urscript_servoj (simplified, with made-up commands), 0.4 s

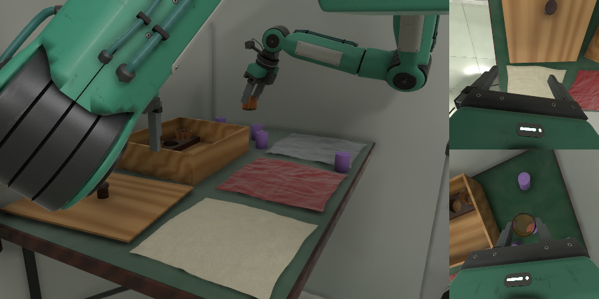R joints 0 35 -2 108 29 -79 17, 540 -423 138, 42 -4 -90, -9 -100 0, 48. L joints 17 41 -42 123 43 -103 53, 407 216 151, 0 0 -100, 0 -100 0, 110. Torso joints 786. Base. Camera -95 666 371, 53 -79 -31, -83 -56 1
right: servoj([0.0037, 0.6168, -0.0433, 1.8787, 0.5033, -1.3773, 0.3032])
right: rq_move(143)
left: servoj([0.2989, 0.7076, -0.7364, 2.1431, 0.7419, -1.7980, 0.9306])
left: rq_move(0)
set_torso([0.786])
set_base([0.000, 0.000, 0.0000])

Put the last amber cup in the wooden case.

right: servoj([0.1358, 0.5188, -0.1912, 1.8484, 0.4088, -1.4253, 0.3334])
right: rq_move(149)
left: servoj([0.2981, 0.7082, -0.7361, 2.1439, 0.7420, -1.7975, 0.9309])
